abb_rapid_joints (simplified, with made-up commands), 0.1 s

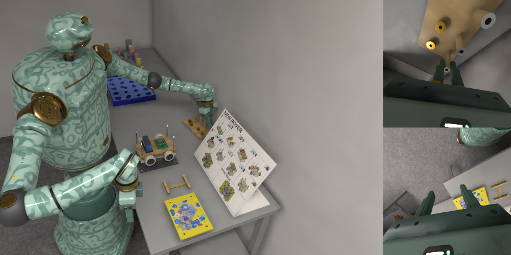R joints 45 73 -39 122 121 -121 68, 377 -366 223, 1 0 -100, -26 97 0, 62. L joints 54 33 -33 49 80 -88 -11, 606 392 65, 23 -15 -96, 56 83 0, 14. Torso joints 366. Base. Camera 605 -930 1008, -6 80 -59, 99 12 6
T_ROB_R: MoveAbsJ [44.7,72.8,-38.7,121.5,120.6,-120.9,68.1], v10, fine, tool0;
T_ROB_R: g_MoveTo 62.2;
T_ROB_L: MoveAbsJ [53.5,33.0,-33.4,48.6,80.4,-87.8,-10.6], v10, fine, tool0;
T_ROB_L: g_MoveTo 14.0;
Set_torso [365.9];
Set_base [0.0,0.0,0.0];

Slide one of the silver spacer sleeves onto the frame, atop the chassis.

T_ROB_L: MoveAbsJ [53.7,35.1,-32.9,53.9,82.9,-92.7,-6.5], v300, fine, tool0;
T_ROB_L: g_MoveTo 0.0;
Set_base [0.1,0.0,0.0];
